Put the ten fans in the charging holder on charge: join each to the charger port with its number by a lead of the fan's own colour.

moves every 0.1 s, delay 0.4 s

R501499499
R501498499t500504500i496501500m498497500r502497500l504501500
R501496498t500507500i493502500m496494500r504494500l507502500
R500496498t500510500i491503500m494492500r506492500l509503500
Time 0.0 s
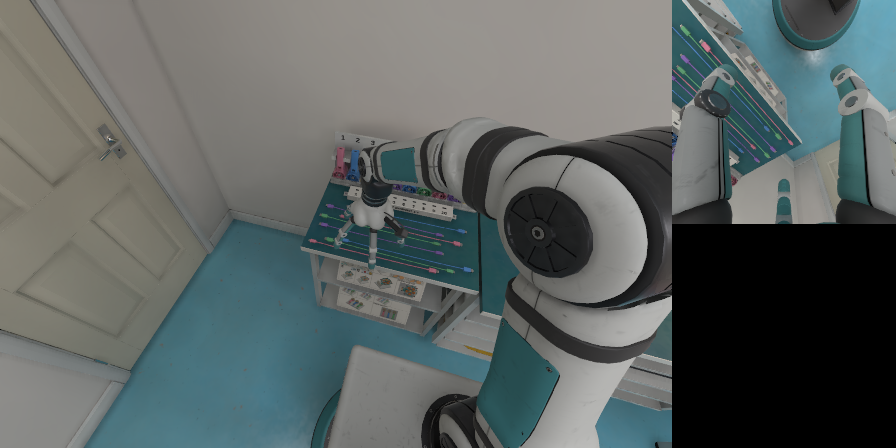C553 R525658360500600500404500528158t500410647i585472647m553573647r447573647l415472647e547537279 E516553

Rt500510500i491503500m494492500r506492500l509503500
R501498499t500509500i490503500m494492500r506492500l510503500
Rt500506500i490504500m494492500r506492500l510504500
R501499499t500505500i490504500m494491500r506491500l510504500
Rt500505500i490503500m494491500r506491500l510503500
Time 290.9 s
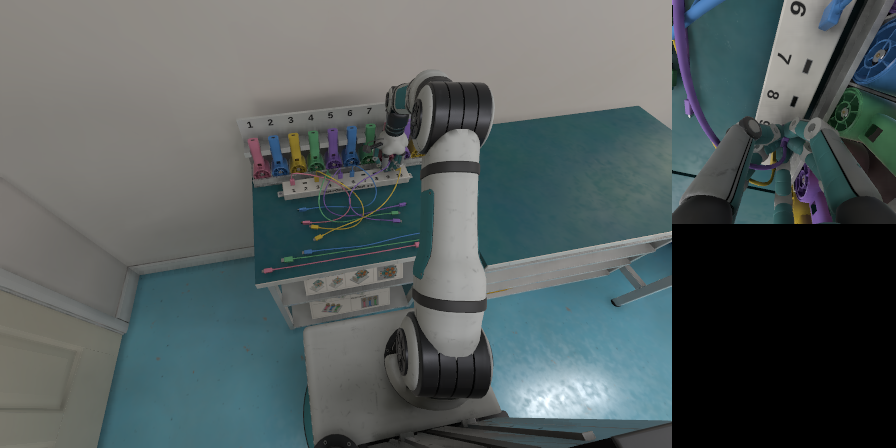C556 R548677431500600500543500590007t500489644i511495645m506508644r491511646l491496643e545566341 E490556

R500507499
hold
hold
R501503499
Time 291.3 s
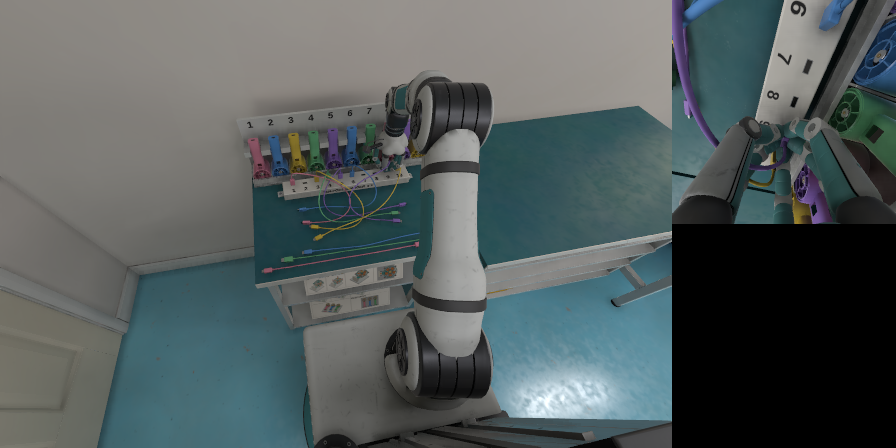C556 R548677431500600500543500590007t500489644i511495645m506508644r491511645l491496643e545566342 E490556

R501499499i475510480m485480482r518478480l522509483
Rt500510494i482507487m490487489r513484487l514506490
R500498499t500498500i498502497m499500498r504497496l500501499
Rt500490502i509499501m506509502r496506500l489498503
Rt500489503i511498502m507511503r495508501l487497504
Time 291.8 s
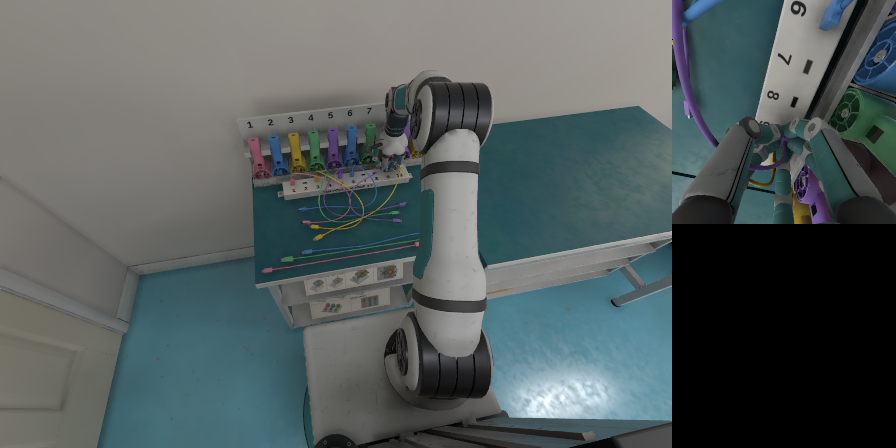C556 R548677431500600500543500590007t500489644i511495645m506508644r491511645l491496643e545566341 E490556

R501495500t500492502i511499502m507510503r495508502l486497504
R501492499t500498501i504499502m503504502r498504502l495499502
R501485499t500497500i503499500m503503500r498503500l496499500
R500477498t500494500i505498500m503504500r497504500l495499500
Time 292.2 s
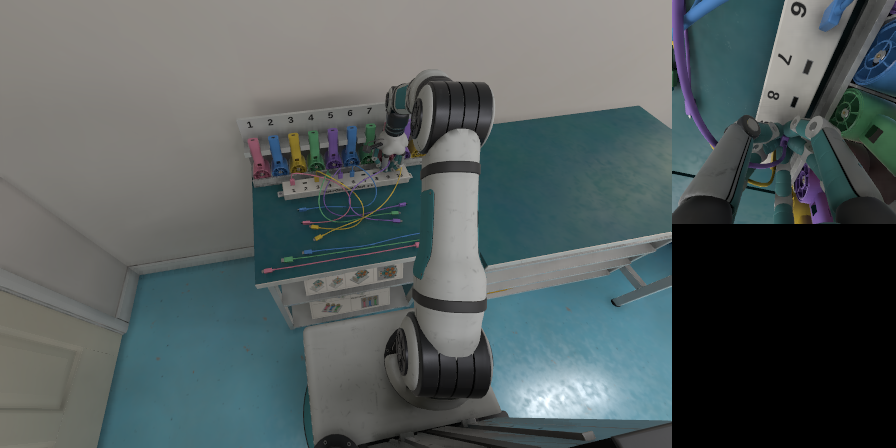C556 R548677430500600500543500590013t500485645i513494645m508510644r490512645l489495644e545566341 E490556

R501469498
R501462497m504505500l497499500
R501455495
R501452493
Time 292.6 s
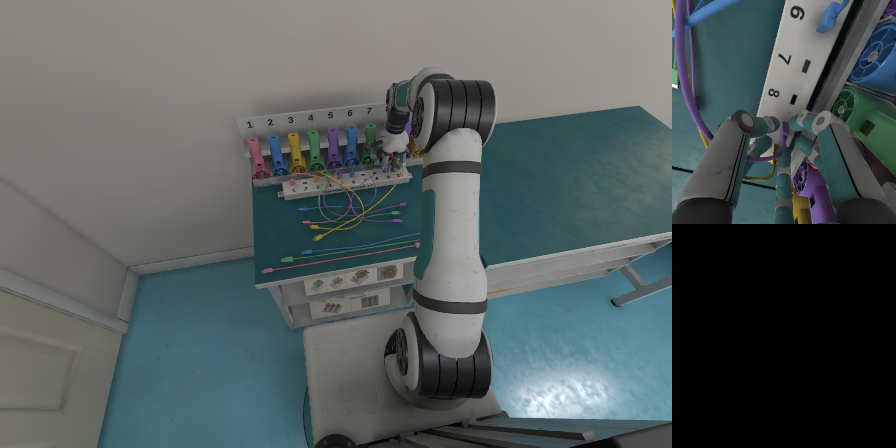C556 R548674431500600500543500590030t500477647i522493647m514519647r486519647l477493647e545564339 E490556

R502458493m500500501
R502469493
R501484495m500499500
R501495498
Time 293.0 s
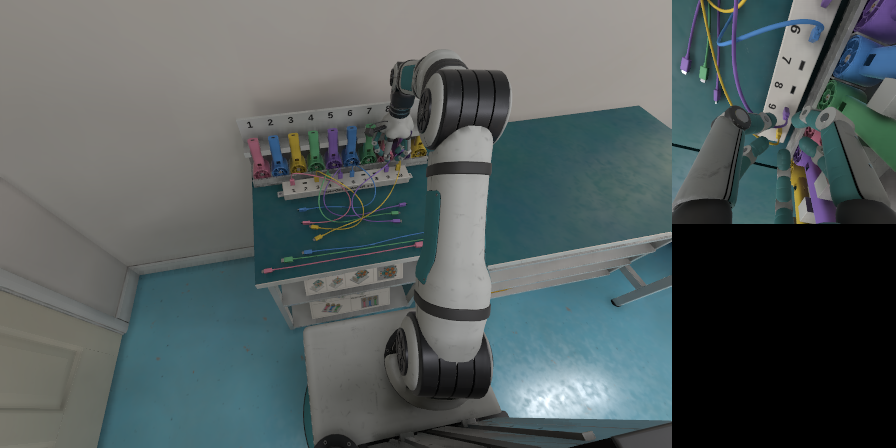C556 R548658429500600500543500590040t500472647i527491647m517523646r483523647l473492647e545558334 E490556

hold
hold
hold
hold
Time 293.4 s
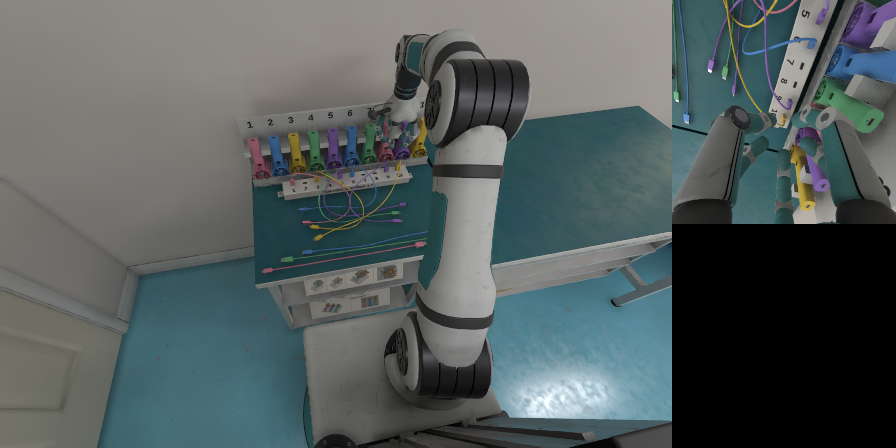C556 R548644427500600500543500590041t500472647i527491647m517523647r483523647l473491647e545553329 E490556

hold
hold
hold
hold
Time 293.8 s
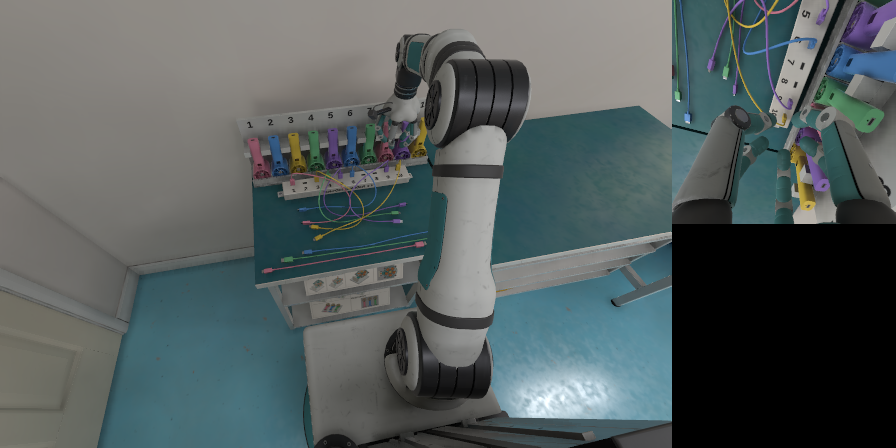C556 R548644427500600500543500590040t500472647i527491647m517523646r483523647l473491647e545553329 E490556

hold
R510499489500496500500
R520500477499491500500
R530500467499487500500
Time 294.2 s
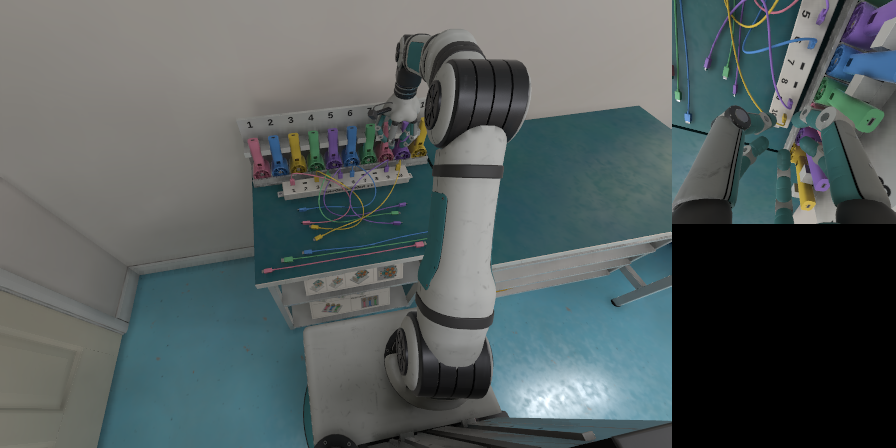C556 R548644427500600500543500590040t500472647i527491647m517523646r483523647l473491647e545553329 E490556

R536501460499484501500
R538501457499483501500
R539502456499484500500
R539502457499484500500
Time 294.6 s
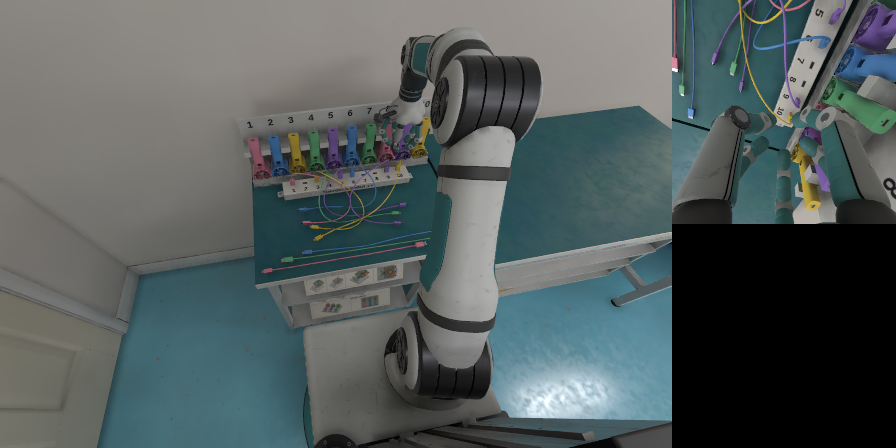C556 R553644422500600499537501593041t500472647i527491647m517523646r483523647l473491647e547550326 E490556

R538502457500484500500
R538506457501486500500
R537511458501487500500
R534521462500488499500
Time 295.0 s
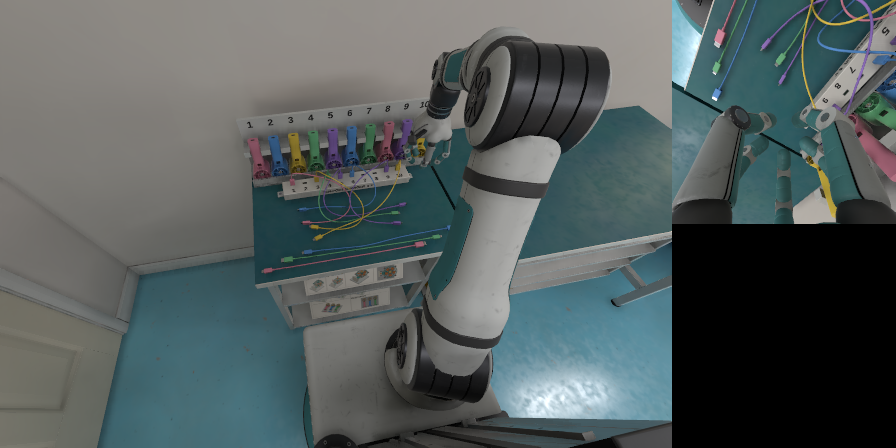C556 R569645404499600498513502599041t500472647i527491647m517523646r483523647l473491647e552542314 E490556

R528533468500491499500
R519545479500495499500
R510550488
R505542494
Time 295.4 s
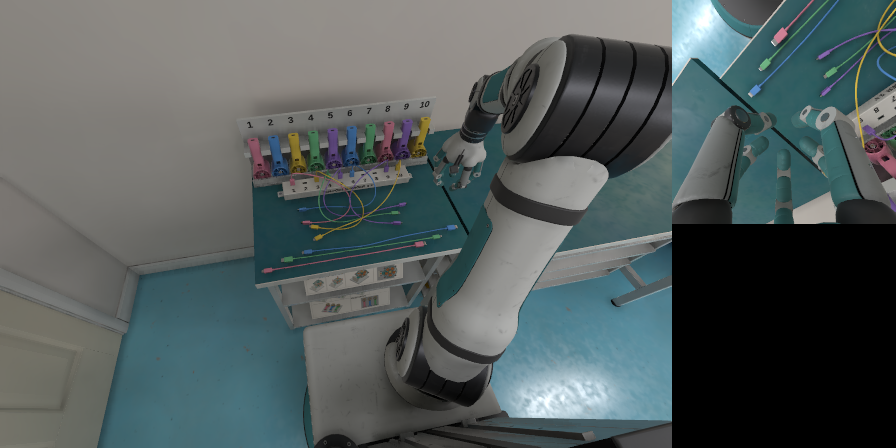C556 R585649386499600500490500600041t500472647i527491647m517523646r483523647l473491647e555537302 E490556

R502528496
R501513498
R500503498501500500500
hold
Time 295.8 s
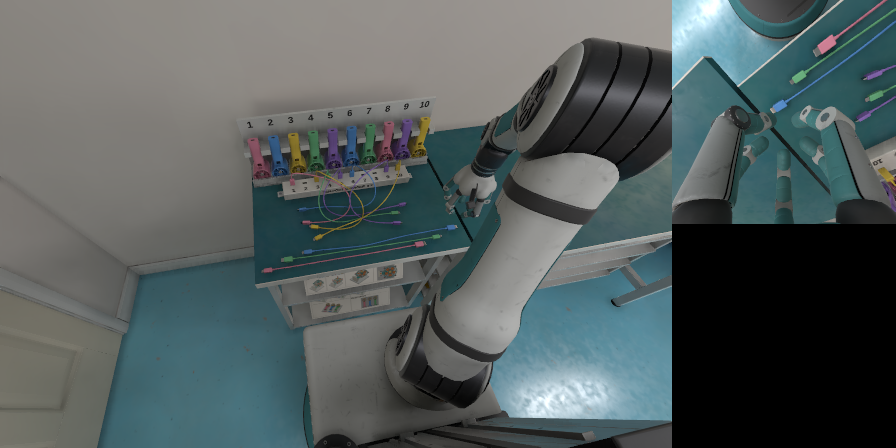C556 R594667376500600500481500598041t500472647i527491647m517523646r483523647l473491647e560539306 E490556

R500499499
hold
hold
hold
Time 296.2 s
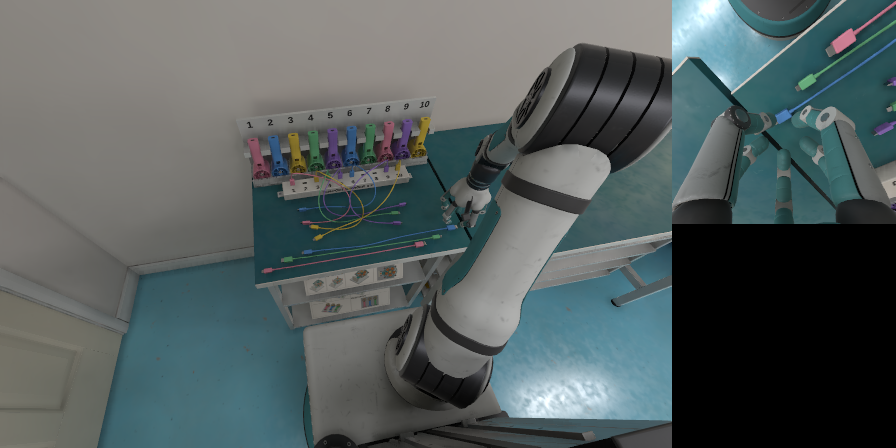C556 R595675375500600500481500598041t500472647i527491647m517523646r483523647l473491647e563542309 E490556

R501509499500502500500
R502519498500504500500
R502524498500504500500
R501522499
R500516499
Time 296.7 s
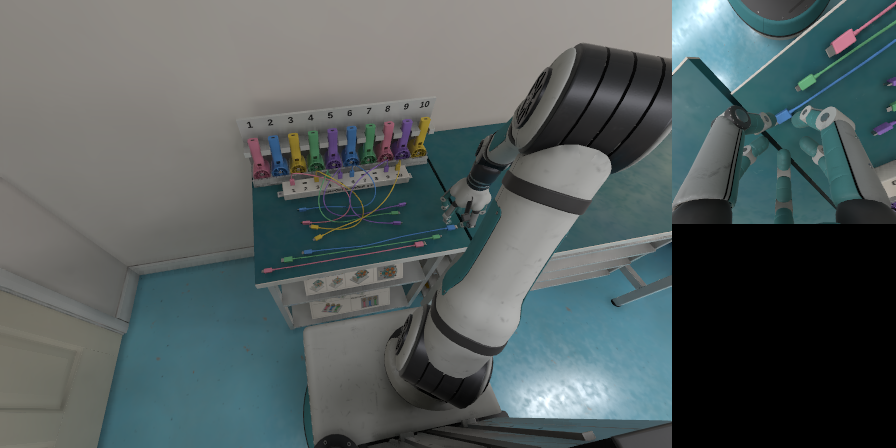C556 R595675375500600500481500598041t500472647i527491647m517523646r483523647l473491647e563542309 E490556

R500510499t500502500i498501500m499499500r501498500l502501500
R500505499t500505500i495502500m497497500r503496500l505502500
R500503499t500505500i499500500r503496500
Rt500505500m497496500r503496500l501500500
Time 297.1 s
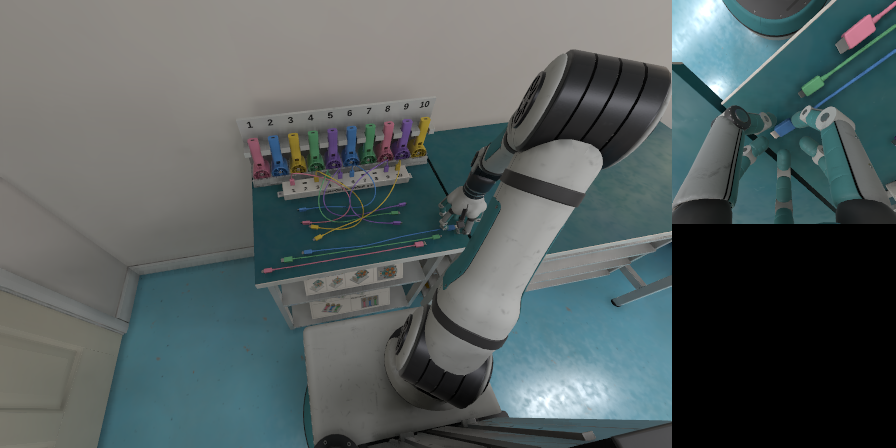C556 R596685375500600500486500599041t500472647i527491647m517523646r483523647l473491647e566546315 E490556

Rt500505500m497496500r503495500
Rt500505500m497496500r503496500
Rt500505500m497496500r503496500
Rt500505500m497496500r504496500
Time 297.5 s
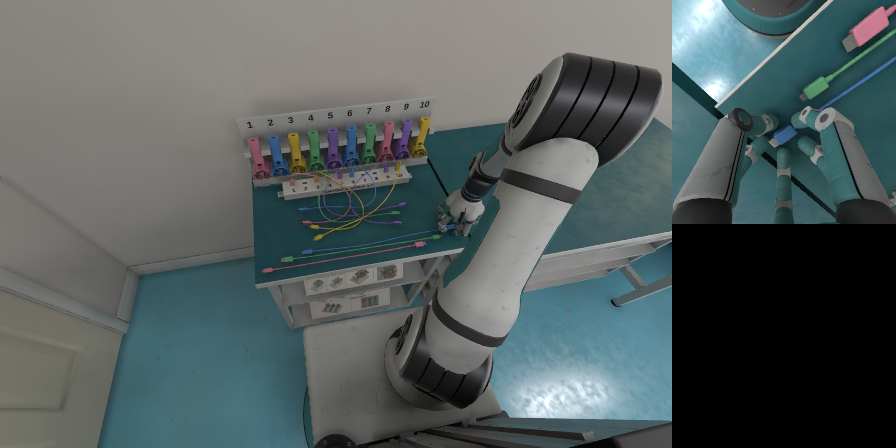C556 R596687375500600500486500599034t500476647i527492647m515521646r485520647l475492647e567547316 E490556

Rt500505500m497496500r504496500
Rt500501500m497496500r503495500
Rm497495500r500499500
Rt500505498i495502498m497496498r503496497l505502498
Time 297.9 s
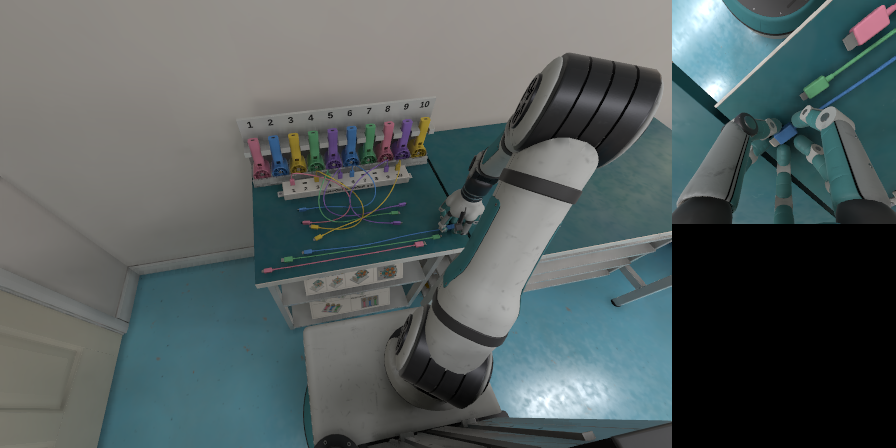C556 R596687375500600500486500599023t500482647i527491647m512517647r488516647l475492647e566547316 E490556

Rt500511495i488504495m493491493r507490493l512504495
Rt500515492i481506491m490485488r512484488l519506490
Rt500515491i482506490m489484487r512483487l520506489
R500501499m490484489r511484488
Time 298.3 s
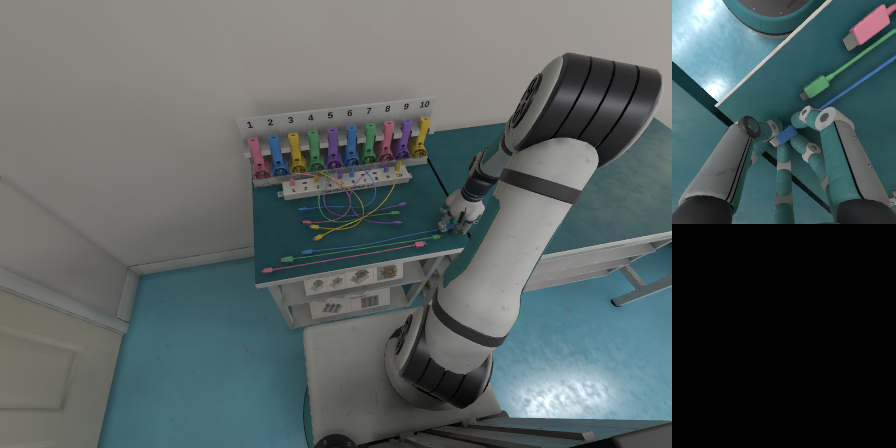C556 R596687376500600500486500599016t500483647i527491647m509513647r490513647l475492647e566547316 E490556

R501497500
R505489503500499500500i483505491m491485489
R511482508500497500500
R519482524500489500500
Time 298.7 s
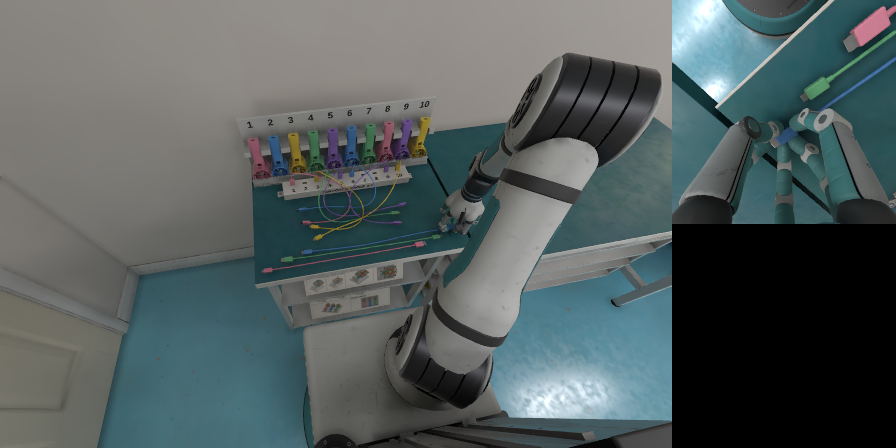C556 R596687375500600500486500599012t500485646i523493646m507512646r493512646l477493646e566547317 E490556

R524485540501480500500
R518487545502472500500
R507488542503466500500
R489490531505463500500
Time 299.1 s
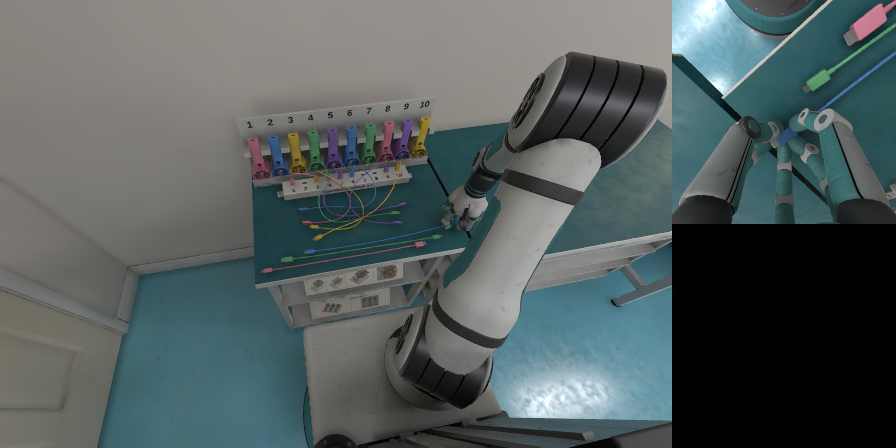C556 R598683377500600500484500599012t500485646i523493645m507512646r493512646l477494646e567546315 E490556

R474493520506462501500
R466494513507462500500
R463495510508462499500
R462495509508461499500
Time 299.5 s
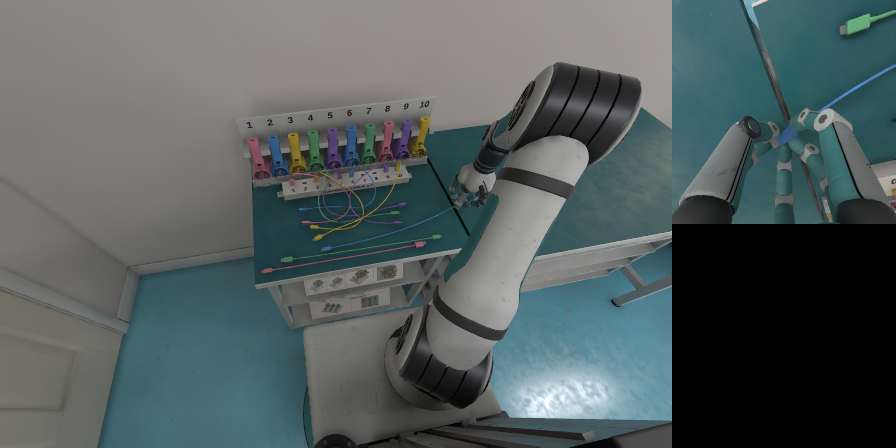C556 R605677395499600502446498584012t500485646i523493645m507512645r493512646l477494646e569552322 E490556

R461495509508461498500
R461496511508462497500
R461497515509464496500
R463502523508469497500
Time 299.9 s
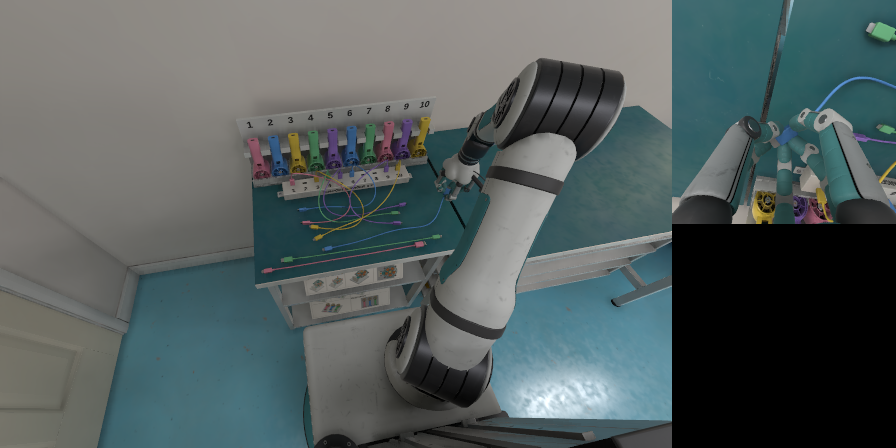C556 R592675403496599510409492540012t500485646i523493645m507512645r493512646l477494646e564550322 E490556

R466505530506477497500
R477508528503488498500
R488506521501496500500
R496503511
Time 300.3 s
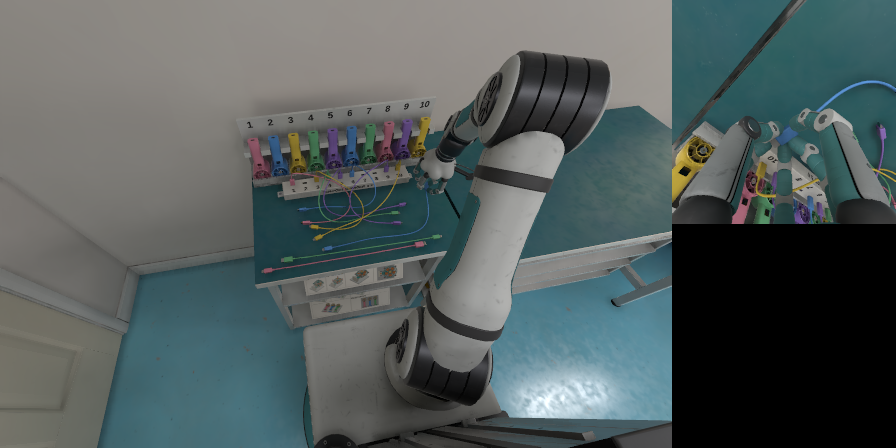C556 R575674409493598519402496483012t500485646i523493645m507512645r493512646l477494646e558548321 E490556

hold
R500499499
hold
hold
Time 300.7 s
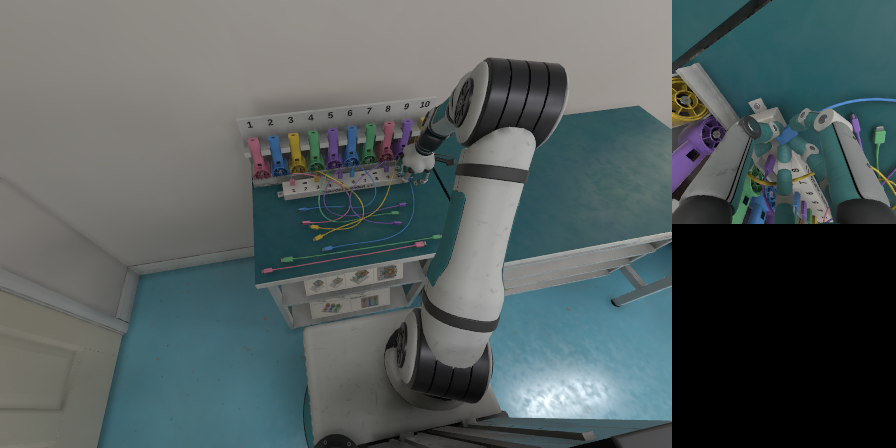C556 R564677421491597522408500461012t500485646i523493645m507512645r493512646l477494646e555553328 E490556

hold
R500502502
R499505504
R499505503
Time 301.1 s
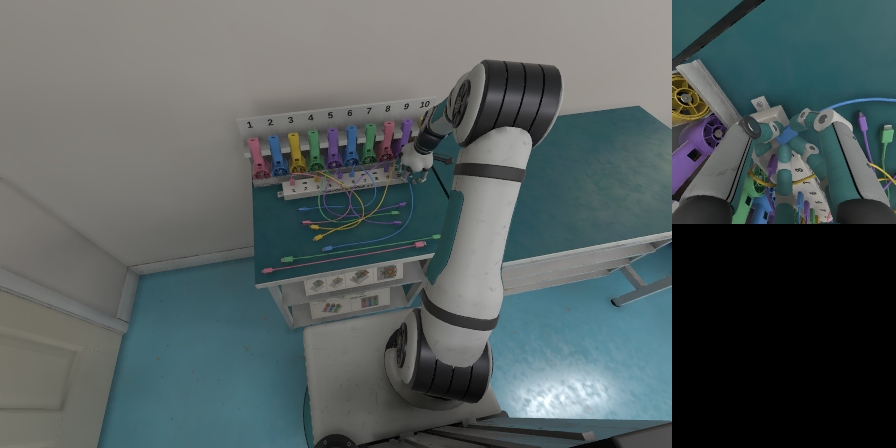C556 R564677422491597522408500461012t500485646i523493645m507512645r493512646l477494646e554553329 E490556

R499503501t500514492r510485489l518505490
R500501499t500507495i488504494m495491493r506491493l513503494
Rt500494499i498501499m504503499r497503499l502500499
Rt500488500i505498501m510511501r490512501l495497501
Rt500485501i505498501m511513502r489513502l494497501
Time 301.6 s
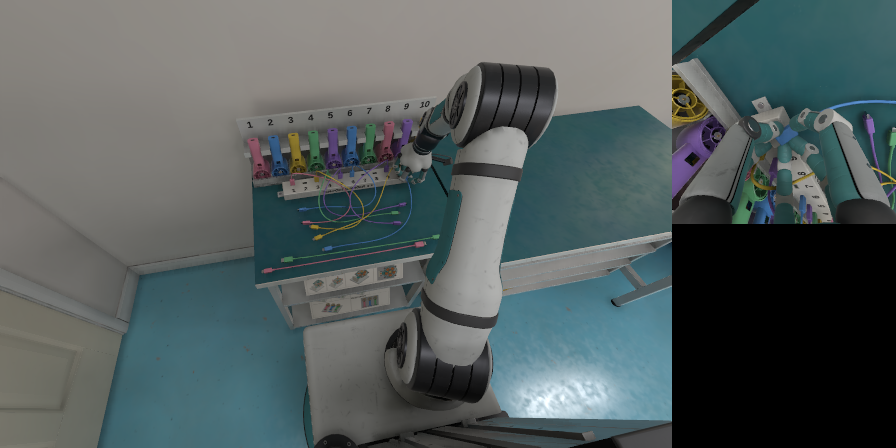C556 R563679423491597522408500461012t500485646i523493645m507512645r493512646l477494646e554555330 E490556

Ri505498501r491511502
Rt500495501m504505501r496505501
Rt500499500m501501500l499500500
hold
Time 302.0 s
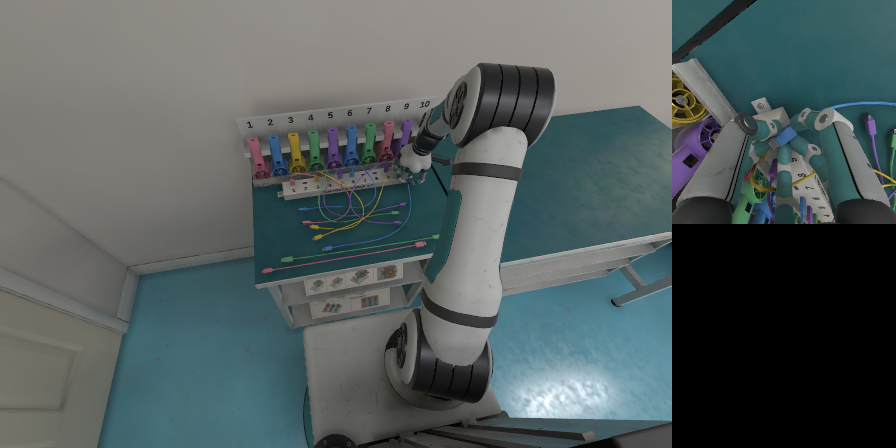C556 R563679423491597522408500461021t500480646i524492645m510515645r490514645l477493646e554555331 E490556

hold
hold
hold
hold
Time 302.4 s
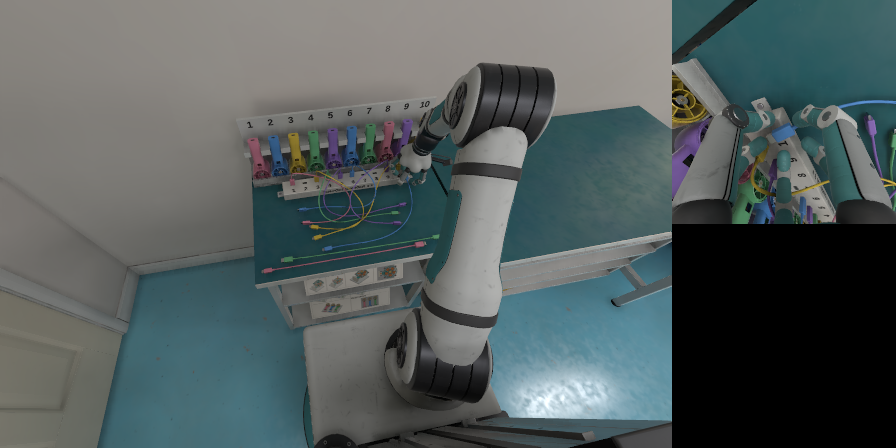C556 R563679423491597522408500461045t500469647i529491646m518525647r482524647l471491647e554555330 E490556

R500498499
R500496499
R500491499
R501485499
R504478495
R507476492
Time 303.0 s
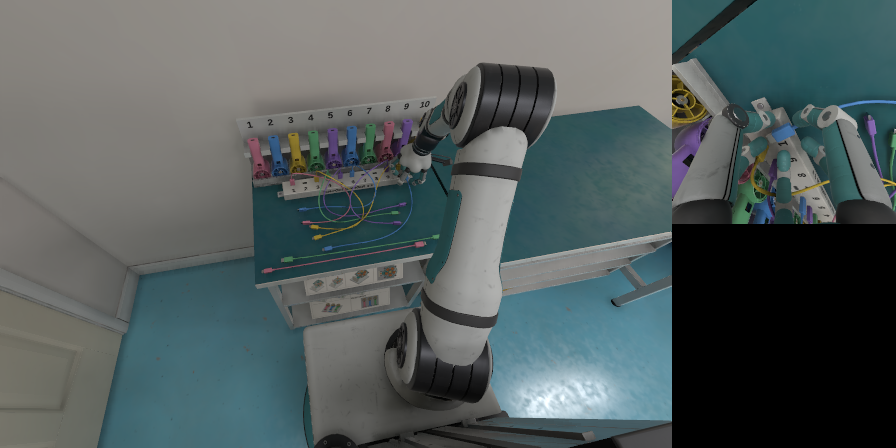C556 R563679423491597522408500461044t500470647i529491646m518525647r482524647l472491647e554555330 E490556

R505484493
R502494498
hold
hold
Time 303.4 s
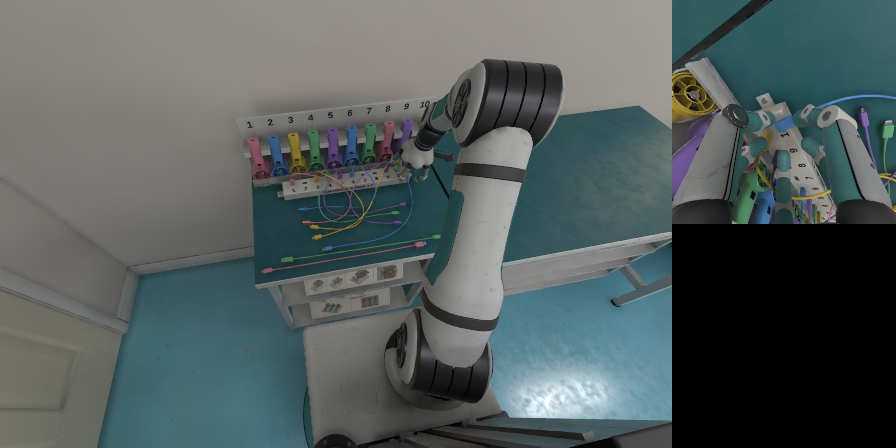C556 R564673422491597522408500461044t500470647i529491646m518525647r482524647l472491647e554552327 E490556

hold
R500501497503500493500t500502500i499500500m499499500r501498500l502501500
R500502497505500486500i498501500r501499500
R499502497508499485500t500504499i495502498m497495498r504495498l506502498
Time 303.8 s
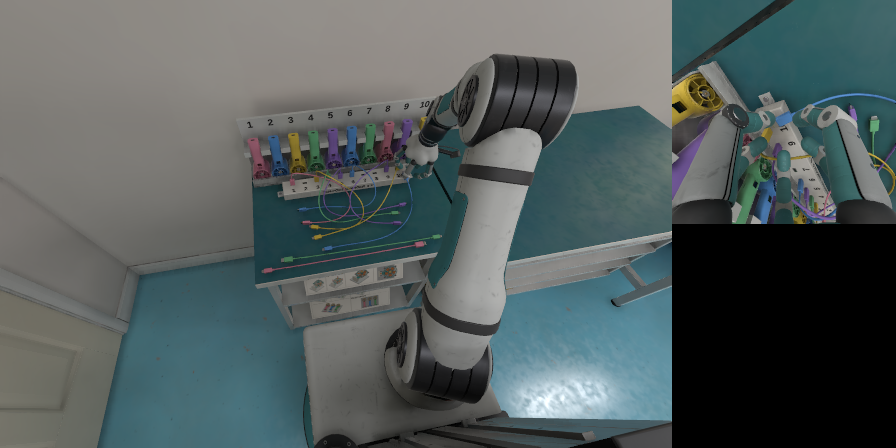C556 R565669421491597522408500461044t500470647i529491646m518525647r482524647l472491647e554550325 E490556

R499502497509498488500t500501500i499500500m499499500r501499500l501500500
R500503497509497489500
R501503497511497490500t500504499i496501499m497496499r503496499l505501499
R500507497516494496500t500502500i499501500m499499500r501499500l501500500
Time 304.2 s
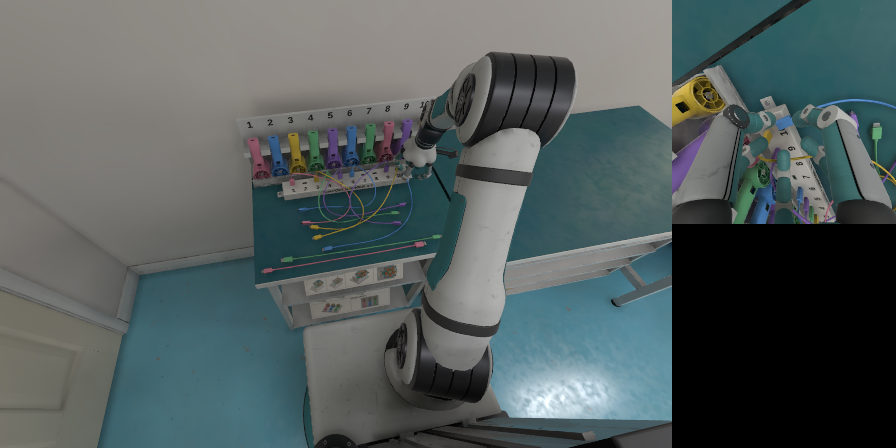C556 R565670421501597526408511461042t500471647i528491646m517524647r482523647l473491647e552549324 E490556

R501509496521489503500t500502499i497501499m498497499r502497499l503501499
R503509496519490507500t500499501i501500501m501501501r499501501l498500501
R503507498514493509500i500500501
R501508499510494510500
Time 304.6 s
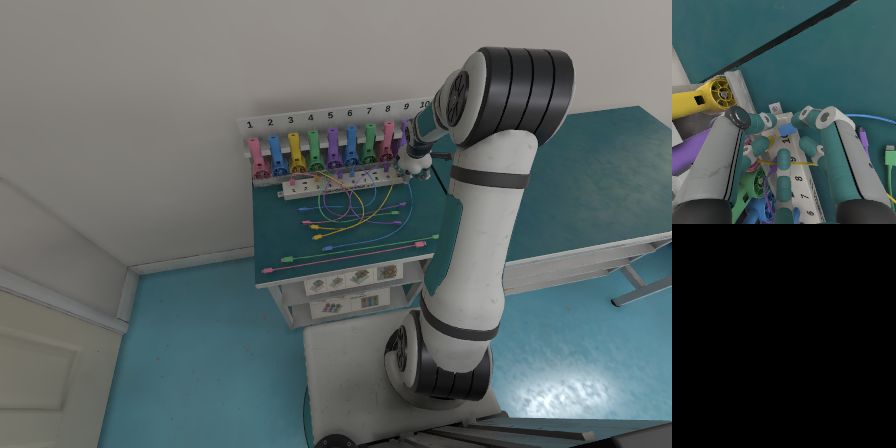C556 R566671420515590540414532461037t500473646i526491646m516522646r484521646l475492646e548546320 E490556

R501507499509494509500
R501507500509494509500
R502507501508494511500
R502507500506494512500
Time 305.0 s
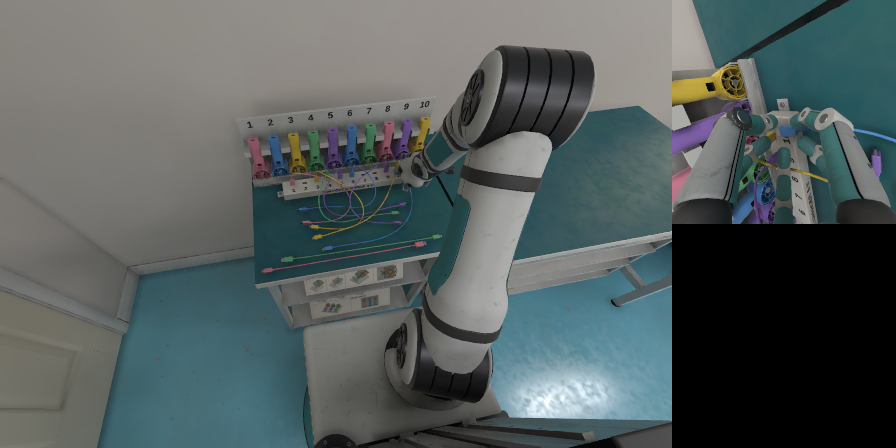C556 R566675420502577563416536459035t500474647i525492646m515521646r485520646l476492646e553546320 E490556

R501508500504497508500
R501509499
R500509499
R500506499t500502500i498501500m499498500r501499500l502500500
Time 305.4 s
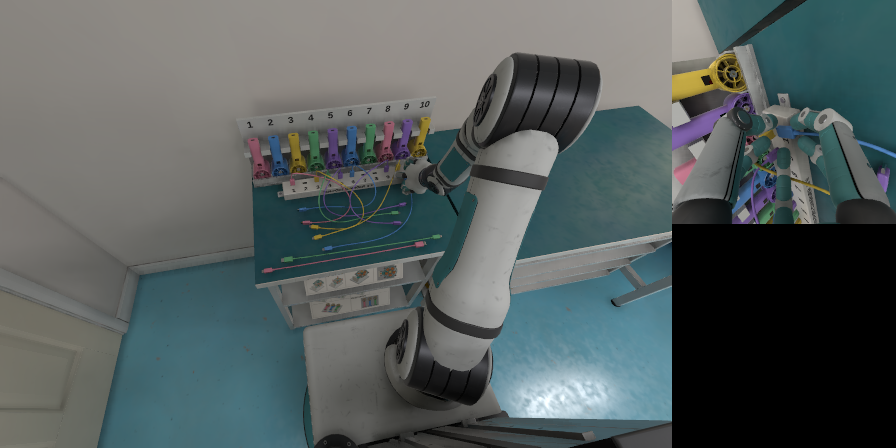C556 R565678421485568572415528455036t500474647i525492647m515521647r485521647l475492647e559550323 E490556

R500504500502500500500t500504498i496501498m497496498r505498498l505501498
R500502501503500500500t500507497i491503496m494493496r509494496l509503496
R500501501504500501500t500509496i488504494m492489494r512490494l513504494
R500501501504500501500t500504499i496501499m497496499r508496498l505502498
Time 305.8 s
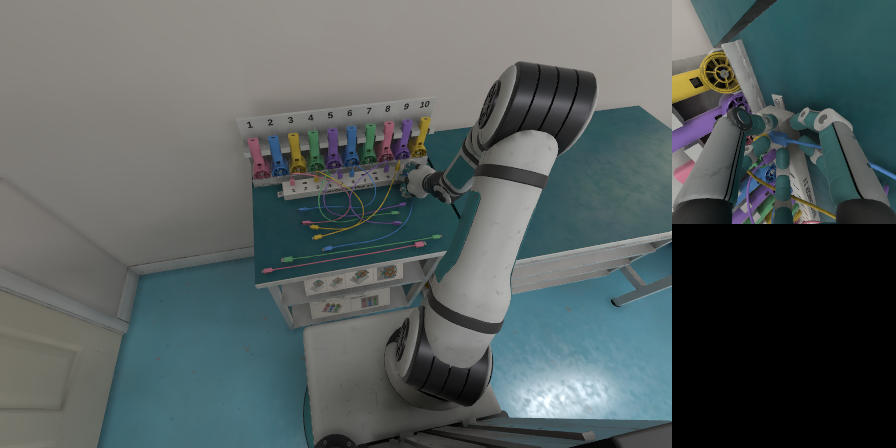C556 R565682421478564574414524454036t500474647i525492647m515521647r483519647l475492647e563554327 E490556

R500500501504500501500m500499500
R499500500504500501500i501500501m501501501r503501500l501501500
R499500501504500501500t500502499i498501499m499499499r504499499l503501499
R499499501504500500500t500504498i496501498m498497498r505498498l504501498
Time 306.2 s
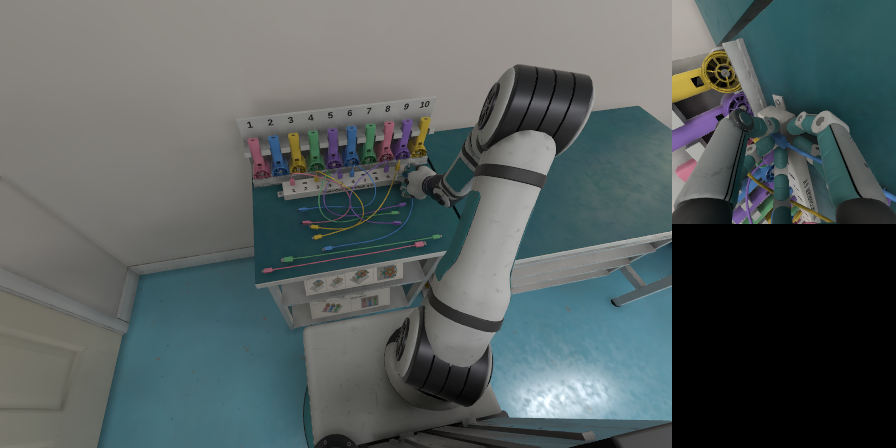C556 R565682422477560577414525455022t500480645i517495643m510514643r486513644l483494644e564555328 E490556

Rt500501500i499500500m499500500r503500500l501500500
R500499501501500500500t500501500i498500500m499500500r503500500l501501500
Rt500502499i496500499m499499499r503499499l502501499
R499498501t500503499i495500498m498497498r504498498l504502498
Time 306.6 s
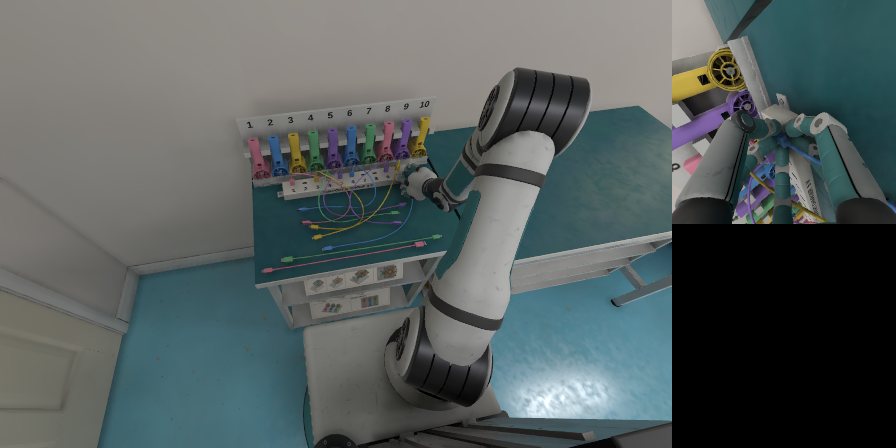C556 R565682422475554580414526456018t500481644i516495643m510513643r489512643l485495643e565557329 E490556

Rt500504499i493500498m497496498r505496498l505502498
R499497501t500505498i492501497m496495498r505496497l505502498
R499495501t500506497i492500497m496495497r505495497l506502497
R499493502t500507497i492500496m495494497r505494496l507503496
